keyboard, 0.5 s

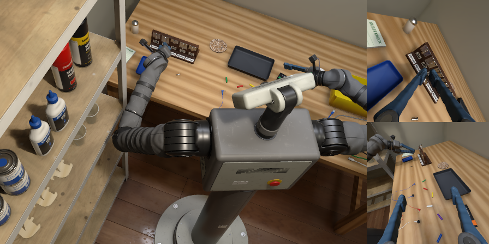R 575 1327 1042, -72 55 42, 51 2 86, 124. L 65 1406 1225, 15 52 84, 75 -61 25, 6. Camera 1495, 10 86 50, 99 -11 0

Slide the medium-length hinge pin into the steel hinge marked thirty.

L> a28 f2 w33 i20 e5 j29
